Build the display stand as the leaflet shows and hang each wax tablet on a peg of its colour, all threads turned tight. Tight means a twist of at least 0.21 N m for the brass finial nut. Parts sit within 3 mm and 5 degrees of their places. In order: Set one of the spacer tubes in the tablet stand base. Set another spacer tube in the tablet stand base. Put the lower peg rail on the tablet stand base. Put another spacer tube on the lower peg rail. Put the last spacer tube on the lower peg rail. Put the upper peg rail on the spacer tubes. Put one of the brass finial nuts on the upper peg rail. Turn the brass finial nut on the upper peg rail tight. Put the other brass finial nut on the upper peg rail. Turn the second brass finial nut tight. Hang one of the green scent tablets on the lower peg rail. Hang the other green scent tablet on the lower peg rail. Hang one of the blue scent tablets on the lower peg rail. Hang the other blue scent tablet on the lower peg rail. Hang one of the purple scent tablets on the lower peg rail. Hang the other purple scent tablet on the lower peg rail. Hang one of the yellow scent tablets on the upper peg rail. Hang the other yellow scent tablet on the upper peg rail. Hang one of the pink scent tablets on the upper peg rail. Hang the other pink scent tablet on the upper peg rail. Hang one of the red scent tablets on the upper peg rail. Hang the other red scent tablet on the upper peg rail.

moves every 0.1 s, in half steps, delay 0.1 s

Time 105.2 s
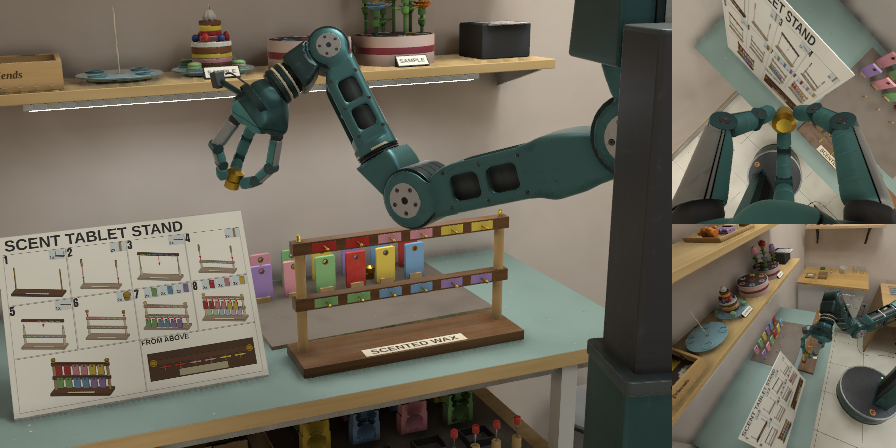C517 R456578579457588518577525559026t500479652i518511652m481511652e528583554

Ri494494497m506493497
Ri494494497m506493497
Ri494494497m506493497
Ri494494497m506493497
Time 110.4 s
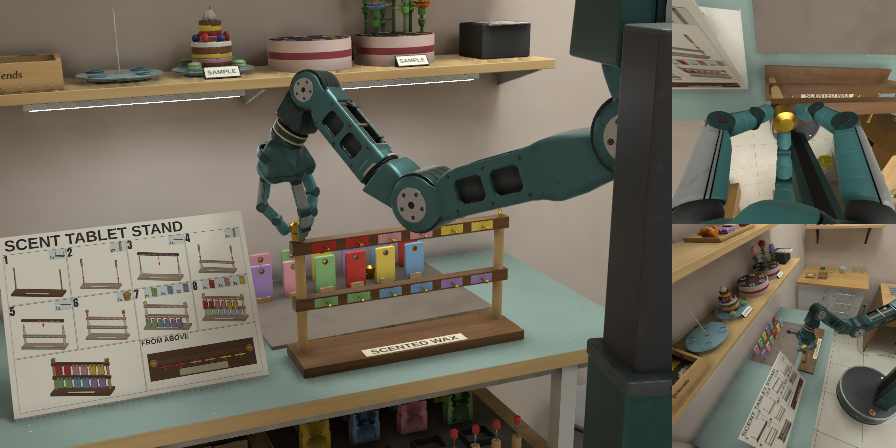C517 R479607599515598510599486494031t500477652i521512652m480511652e531585555

R502498502482404500500t500498500m498501500
R504498502479406512500
R506498504478410524500m499501500
R506498504479418532500t500503500i497498500m502499500
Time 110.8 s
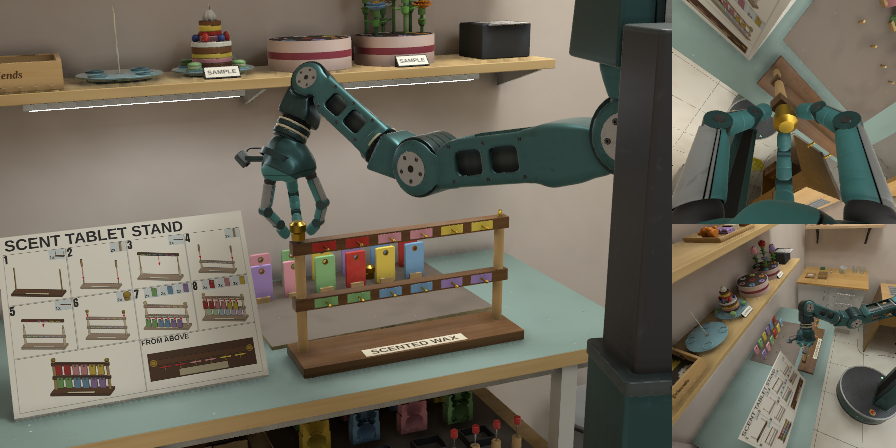C517 R479607599506600505578492562035t500474652i522513652m478513652e532573562

R504500504483442529500t500505500i496498500m503498500
R502500502488470519500i496498500
R500500500495500510500t500505500i496497500m503498500
R500500500500526502500t500499500i500500499m503498501
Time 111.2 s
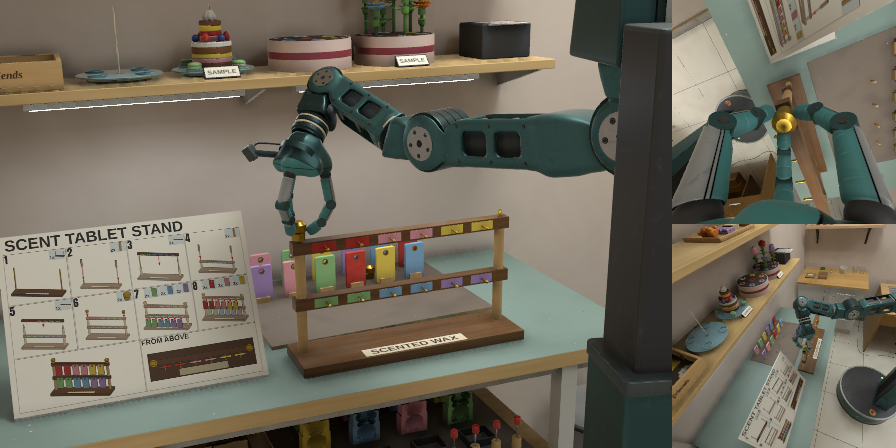C517 R479606599488599493551512585029t500478653i520511653m480511652e536565569

R500500498500550500500t500502499i497498499m502499499
R500500498500570500500t500505498i493496497m506497497
R500502498500580500500t500509496i489494495m510494494
R500500496500586500500t500510496i489494495m510494495
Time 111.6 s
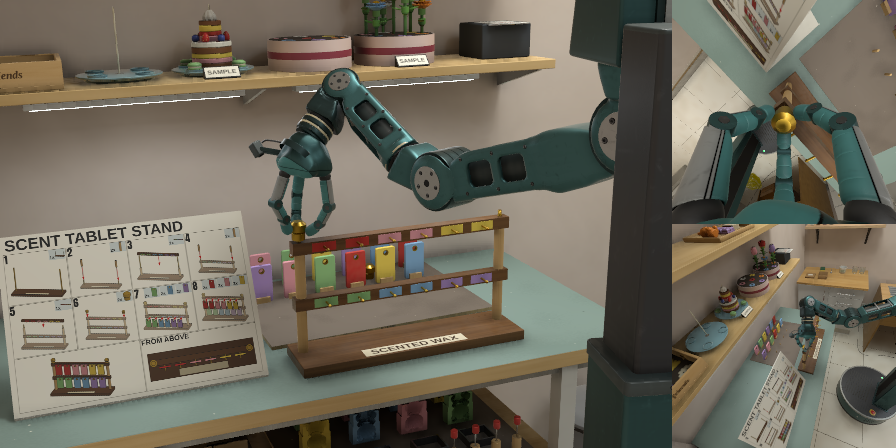C517 R479607599487599499581512557027t500479652i519511652m481511652e539580566

R500500496500588500500
R498500496500588500500
R498500496500588500500
R498500498500588500500
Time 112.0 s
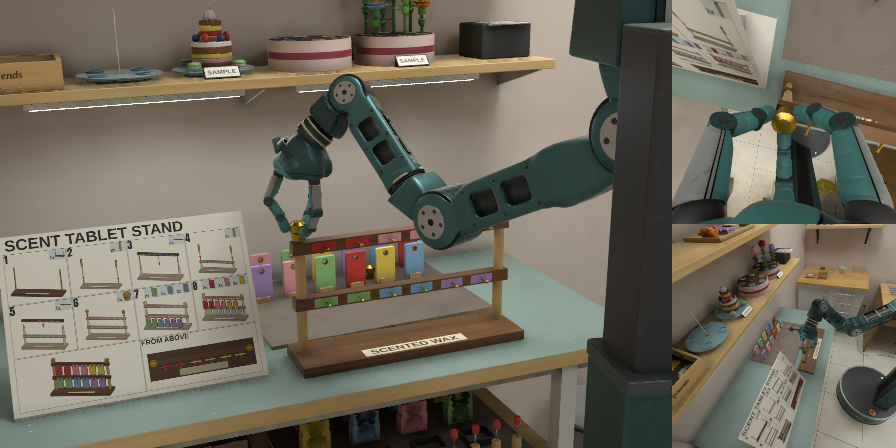C517 R479607599488599507599512495026t500479652i518511652m482510652e539593559

R498500498502570500500
R500500498502544498500t500507497i491495496m508495496
R500498498500512498500t500503499i496498499m503498499
R500498500500484500500t500499500i501500500m499500500
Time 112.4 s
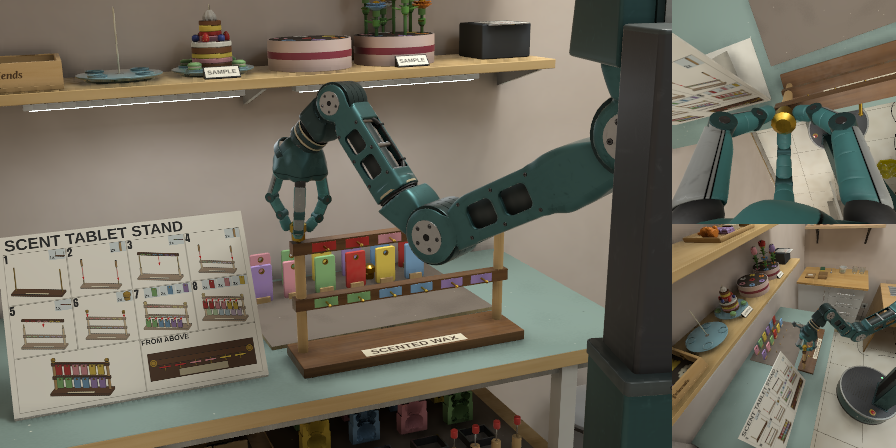C517 R479607599493599512588512454026t500479652i518511652m482510652e536597552

R502500500500452500500t500499500m499501500
R502500500500426498500t500498500i501501500m498501500
R502500502500414500500t500498500i502501500m498501500
R500500502498412500500
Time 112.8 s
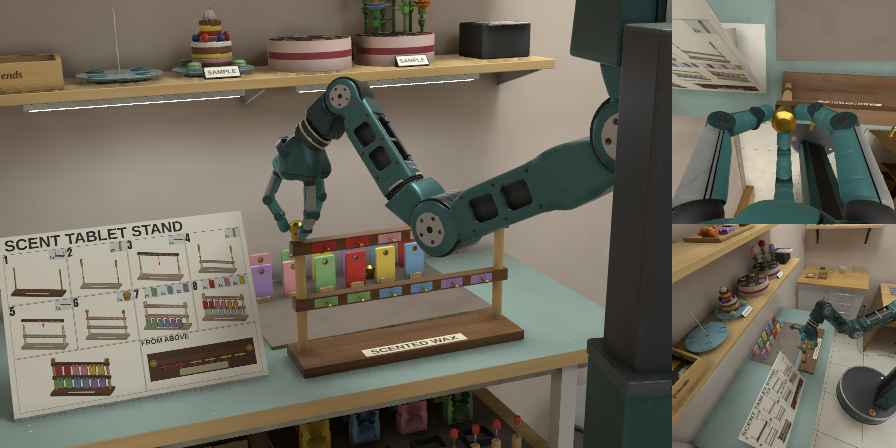C517 R479607599489599509599511493030t500477653i520512653m480511652e538595556

R500500502498412500500
R500498502498412502500
R500498502500414502500t500499500
R500498504500420500500
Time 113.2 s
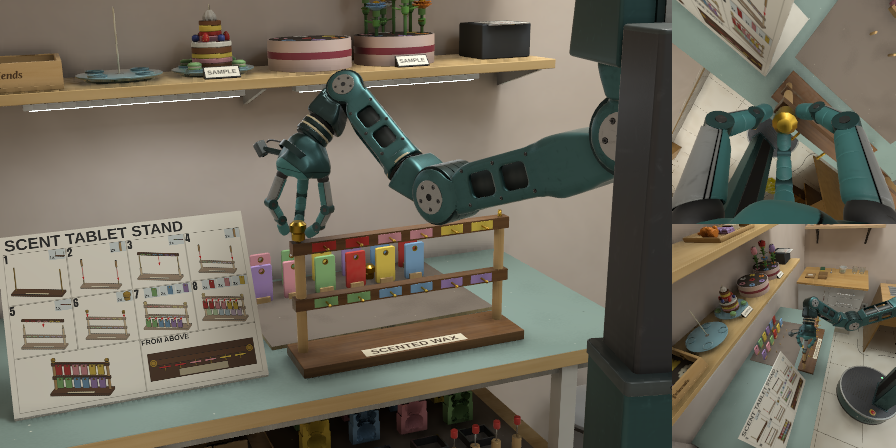C517 R479607599486599499582512556033t500475653i521512653m479512652e540585564

R500500502500434500500t500506500i495497500m503498501
R500500500500454500500t500506500
Rt500506500m504498500
R500500500500508500500t500502499i497498499
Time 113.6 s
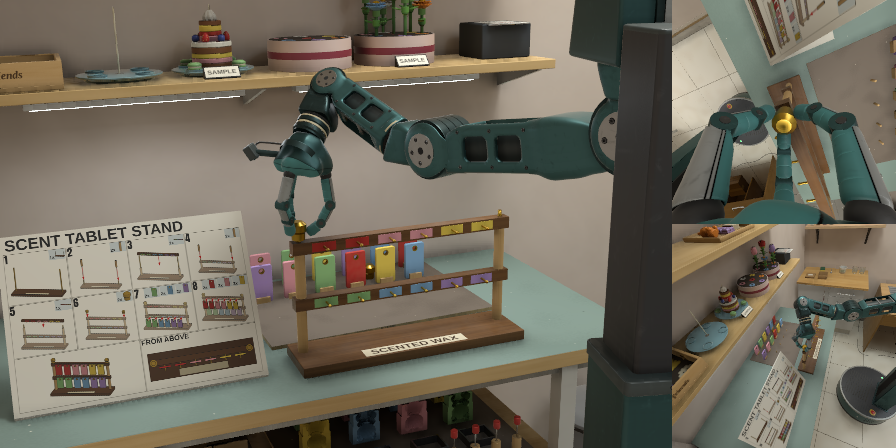C517 R479606599488599494552512585028t500479653i519511653m480511653e537568569

R500502500500534500500t500505497i493496496m507496496
R502502498500558500500t500508496i489494494m511494494
R502500498500574500500t500509496i488493494m512493494
R500500498500584500500m511494495
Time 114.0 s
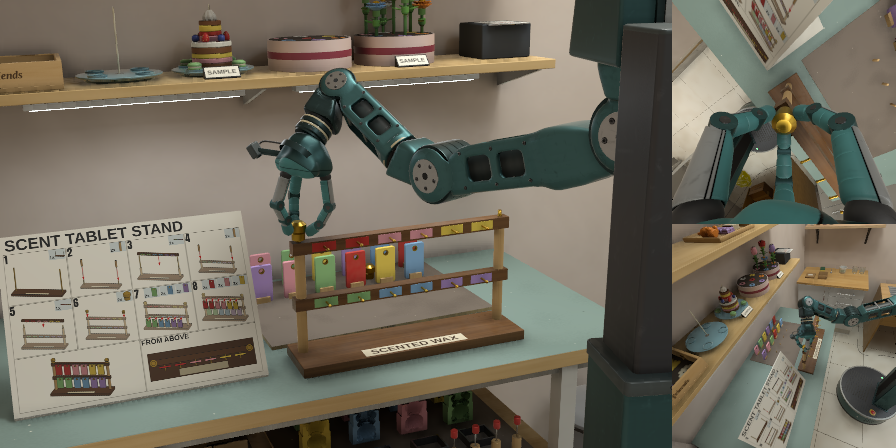C517 R479607599487599498575512565026t500479652i518511652m482511652e538577567

R500500496500588500500i489494495
R500498496500588500500
R500500496500588500500
R500500496500590500500
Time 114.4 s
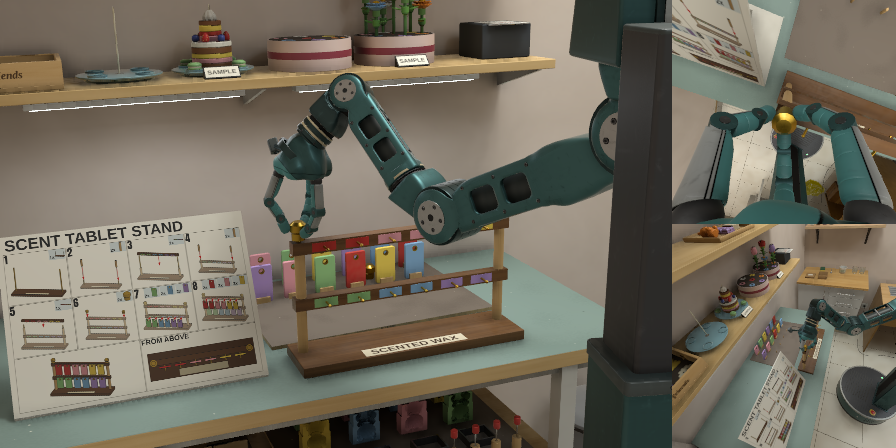C517 R479607599488599506599512505025t500480652i518510652m482511652e539592560

R500498496500582500500
R500498498502560500500
R500498498502534500500
R500498498500516500500
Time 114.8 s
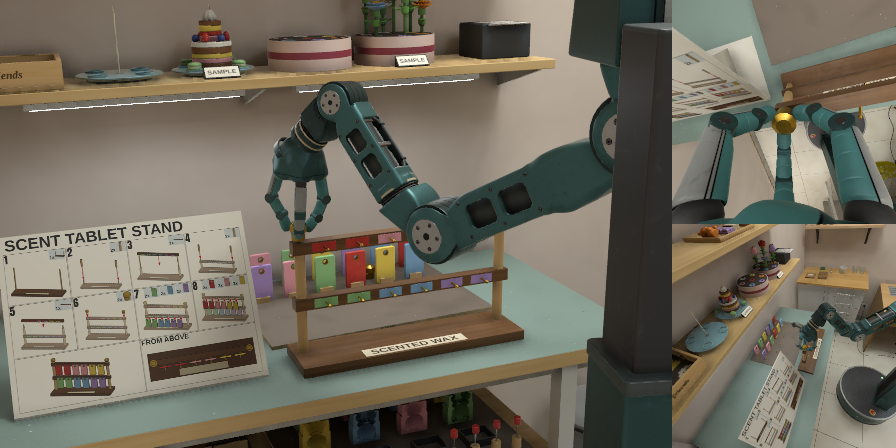C517 R479607599492599512588512455025t500480652i518510652m482511652e536596553

hold
hold
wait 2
R502498496
hold
